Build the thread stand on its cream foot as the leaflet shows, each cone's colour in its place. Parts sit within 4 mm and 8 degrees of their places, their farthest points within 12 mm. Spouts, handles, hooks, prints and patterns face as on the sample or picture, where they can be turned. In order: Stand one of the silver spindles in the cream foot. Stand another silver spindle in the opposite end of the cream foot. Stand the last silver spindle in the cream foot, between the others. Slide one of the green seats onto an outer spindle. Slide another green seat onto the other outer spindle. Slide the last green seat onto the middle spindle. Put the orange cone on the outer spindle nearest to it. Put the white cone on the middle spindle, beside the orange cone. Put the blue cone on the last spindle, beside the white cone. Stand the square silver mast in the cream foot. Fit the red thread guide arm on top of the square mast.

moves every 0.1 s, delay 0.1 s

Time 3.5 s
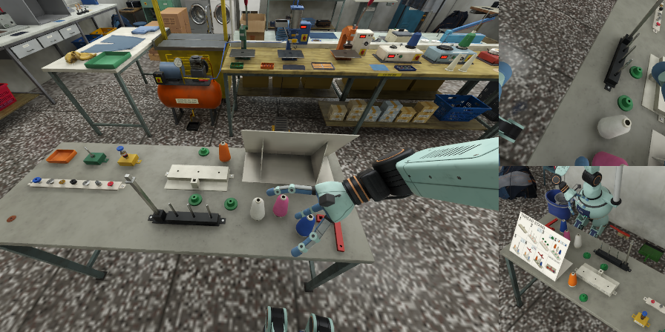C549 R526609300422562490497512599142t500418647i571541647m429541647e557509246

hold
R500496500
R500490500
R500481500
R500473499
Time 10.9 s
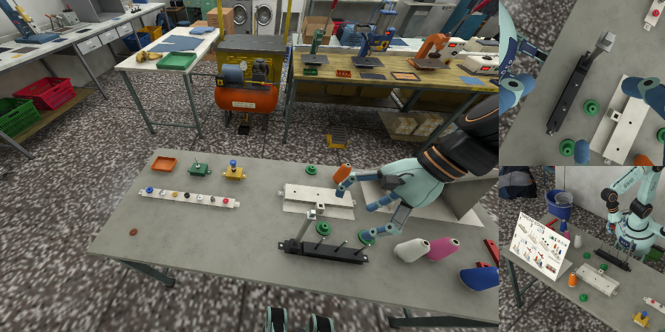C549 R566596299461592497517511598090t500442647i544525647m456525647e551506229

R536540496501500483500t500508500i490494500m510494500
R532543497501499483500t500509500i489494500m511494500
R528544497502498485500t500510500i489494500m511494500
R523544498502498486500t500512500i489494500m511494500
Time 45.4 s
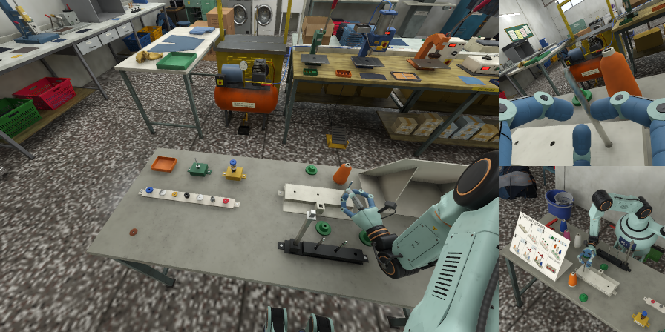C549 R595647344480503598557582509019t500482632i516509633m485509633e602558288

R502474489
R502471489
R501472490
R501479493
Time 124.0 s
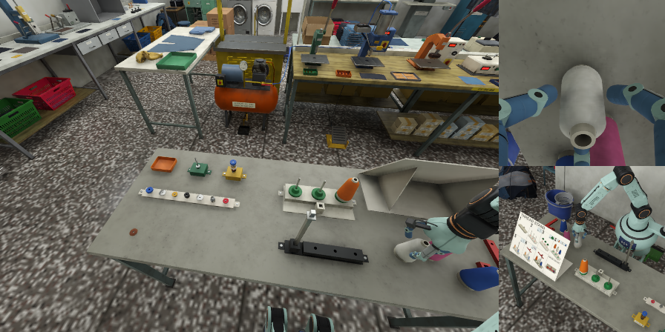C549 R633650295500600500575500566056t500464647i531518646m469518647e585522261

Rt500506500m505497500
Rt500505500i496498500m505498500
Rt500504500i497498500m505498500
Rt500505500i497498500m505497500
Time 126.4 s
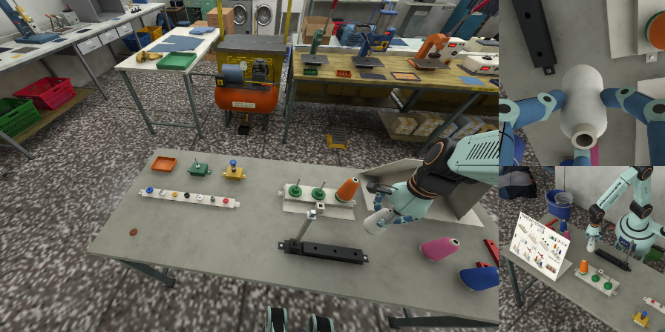C549 R600627311501600500575499566039t500474646i525514646m476514646e564512252

R465483536
R469483540
R473484542
R475484544
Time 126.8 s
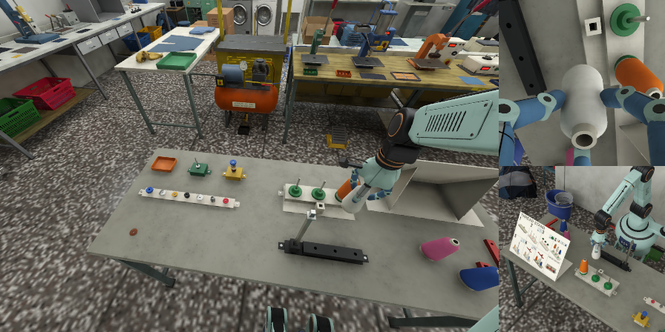C549 R585620328501600500575500566039t500474646i525514646m476514646e561512255

R476485544
R479489540
R482493534
R488499523
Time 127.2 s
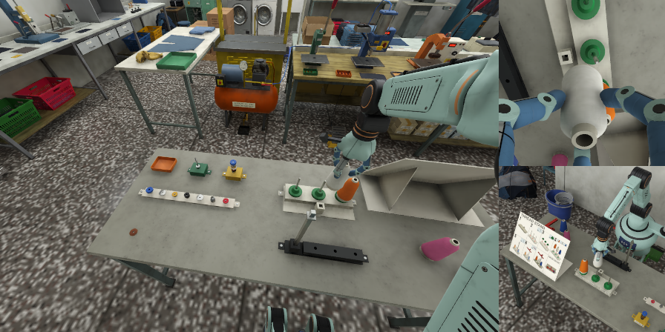C549 R575615346501600500575500566039t500474646i525514646m476514646e560517265

R494504513
R498504505
hold
R500500500i486494495
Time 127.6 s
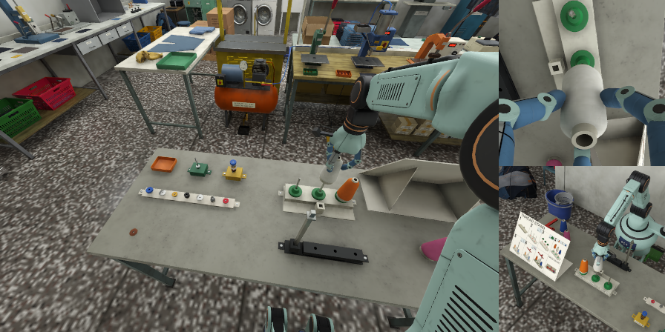C549 R573616351500600500575500566039t500474646i525514646m476514646e560520271

hold
R500501500
R500506500501500500500
R499512500
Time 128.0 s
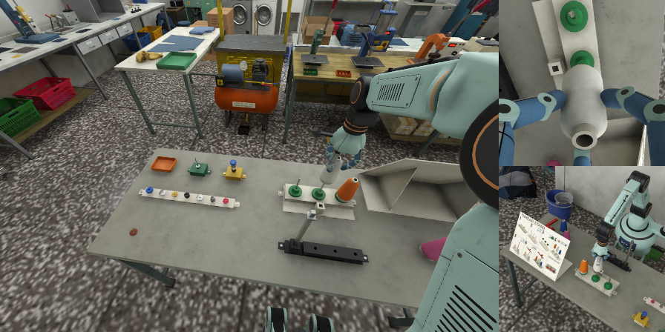C549 R573616351500600500575500566039t500474646i525515646m476514646e560520271

R499520500501500499500
R500526500
R500532500
R500532501
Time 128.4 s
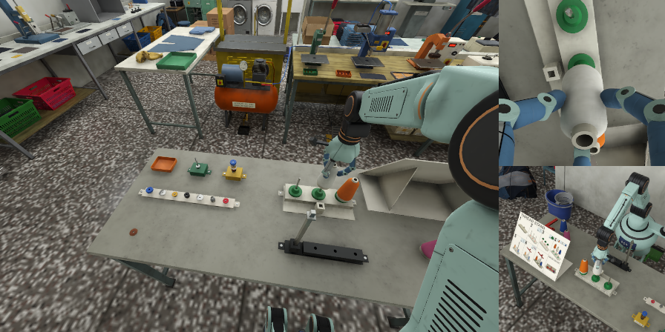C549 R573626351501600501575498566039t500474646i525515646m476514646e560522273

R500526501
R500519500
R500514500
R500512500
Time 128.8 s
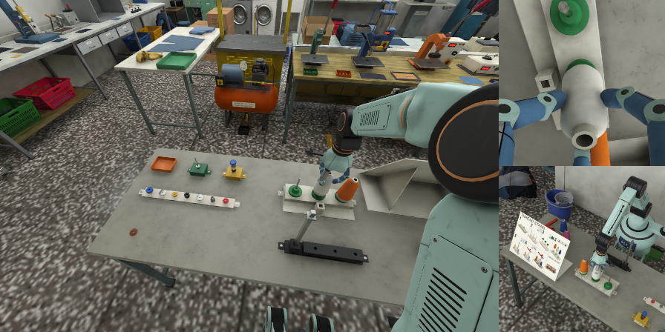C549 R573637351501600501575498566039t500474646i525515646m476514646e561525278

R500511500
R500509500t500507498i490495496m511495496
R500506500t500502499i496498499m504498499
Rt500499500i501501500m499500500
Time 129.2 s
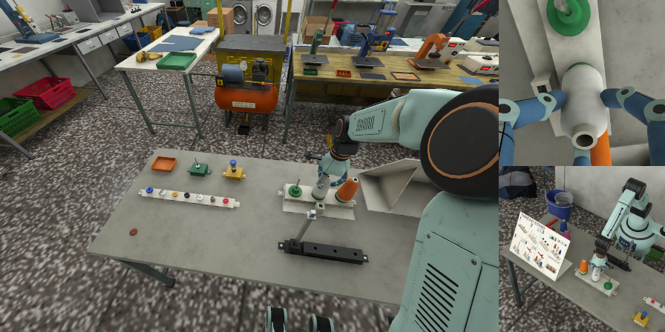C549 R573641351501600501575498566039t500474646i525515646m476514646e561527280

Rt500497500i503502500m497501500
Rt500495500i504502500m496502500
Rt500491500i506503500m493504500
Rt500493500i504502500m495503500
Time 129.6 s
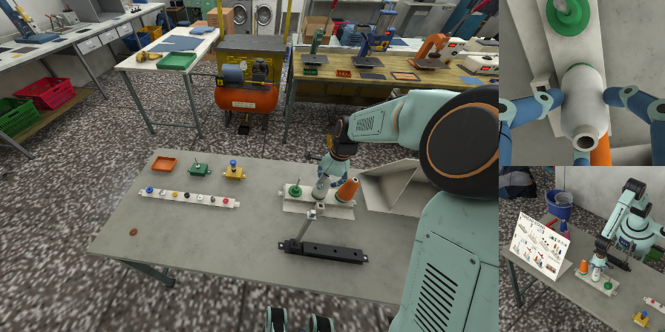C549 R573642351501600501575498566047t500470646i528517646m473516647e561527280

hold
hold
hold
R500491500t500497500i503501500m498502500
R500482500
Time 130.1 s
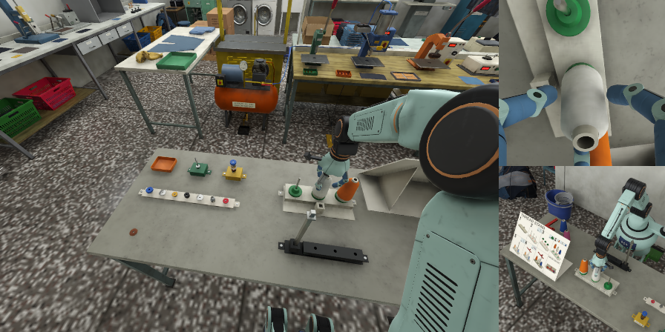C549 R573641351501600501575498566056t500464646i531518646m469518647e561527280

R500473499m498501500
R501467499
R502470498
R505479496
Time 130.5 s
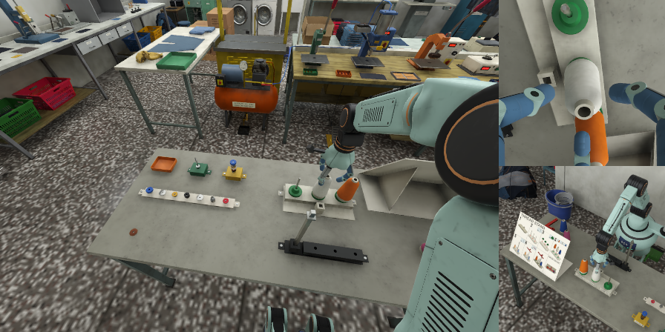C549 R573631351501600502575498566061t500461646i534519646m467519647e560523275

R515487489
R526492481
R535497474
R540500470
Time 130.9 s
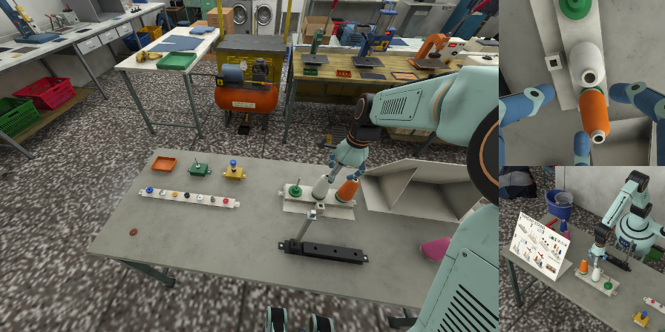C549 R579624346501600502575498566062t500461646i534519646m467519647e562520269

R543501468
R543502467
R543503469
R544503468499500500500
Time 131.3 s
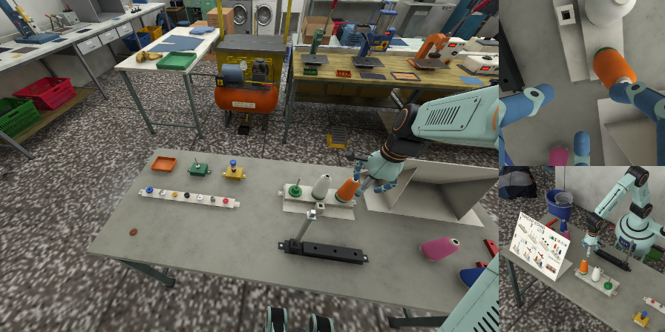C549 R597624333501600502575498566062t500461646i534519646m467519647e566516262

R543502468
R544502467
R543503468
R543503468
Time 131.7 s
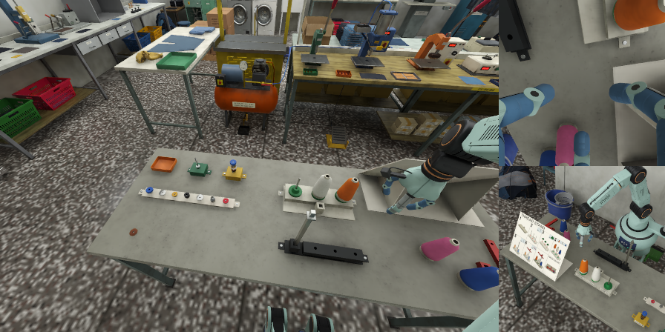C549 R616625318500600502575499566062t500461646i534519646m467519647e571515258

R543503469
R543503469
R543503468
R543502468
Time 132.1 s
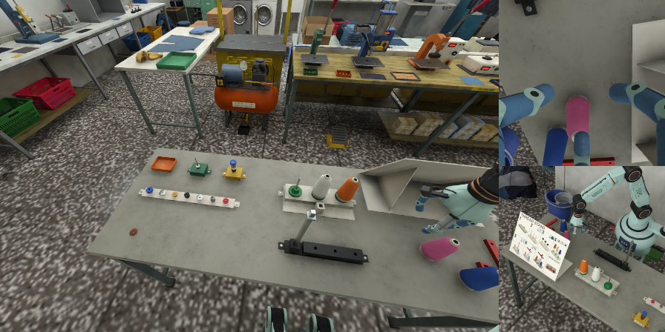C549 R635626304500600502575499566062t500461646i534519646m467519647e578516256

R544502468
R544503468
R543504468
R543504468
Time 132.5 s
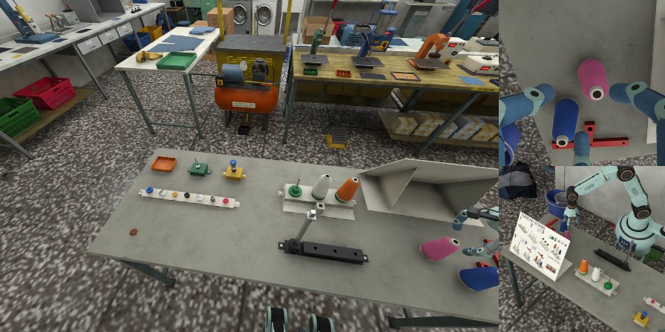C549 R654627290500600502575499566062t500461646i534519646m467519647e587519254

R540506471499500500500
R533509476
R522512484
R512512492
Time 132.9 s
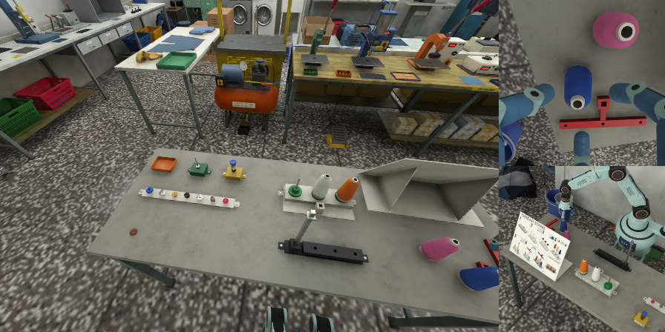C549 R672631276499600501575500566062t500461646i534519646m467519647e601525252

R504507497
R501502499
hold
hold
